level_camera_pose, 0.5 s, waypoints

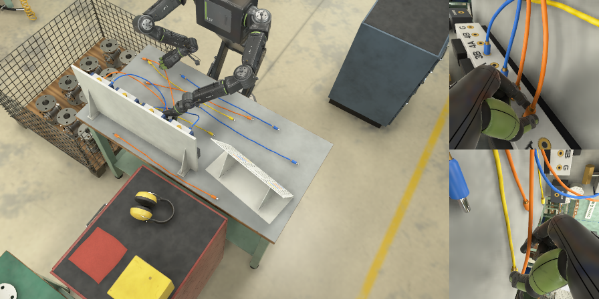R -300 1710 1484, -63 67 40, -54 0 -84, 18, tips 15 24 125, 15 70 126, 6 44 74, -10 40 66, -22 39 59. L -244 1689 1027, -22 72 -66, 81 -25 -54, 2, tips 19 -34 125, 17 -58 126, 6 -45 63, -10 -43 56, -22 -42 51. Base. Camera 2550, 3 88 48, 100 -3 0
R425927621437567540446500416018t500500500i500500500m500500500r500500500l500500500 L439922507478572434581475446002t500500500i500500500m500500500r500500500l500500500 B500500500

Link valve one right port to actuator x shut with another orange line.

R420926623437567540446500416017t500500499i500498500 L439922507478572434581475446000t507477491i503525489m500501501l501500500
